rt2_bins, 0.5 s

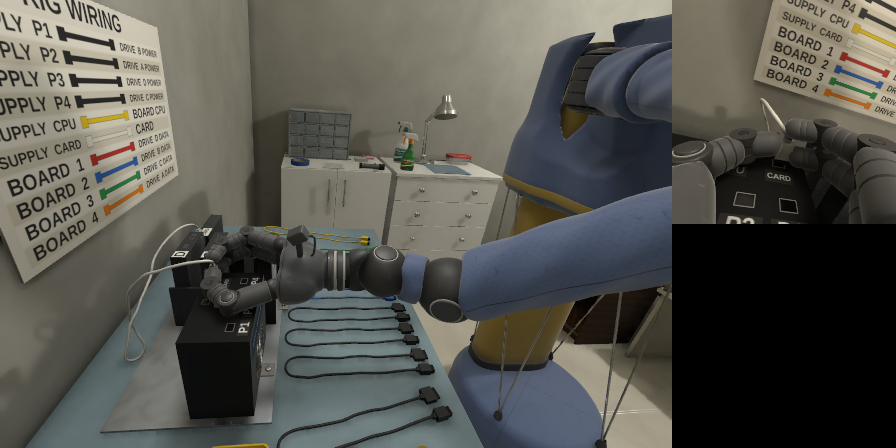R 393 -1049 973, -7 -100 -6, -97 6 26, 3, tips 0 -13 157, 15 10 160, -15 15 160. Base. Camera 788 -901 1231, -91 9 -41, 7 100 7

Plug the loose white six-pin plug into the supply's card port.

0 128 127 128 132 124 126 255 128 128 128 128 128 128 128 128 128 128 128 128
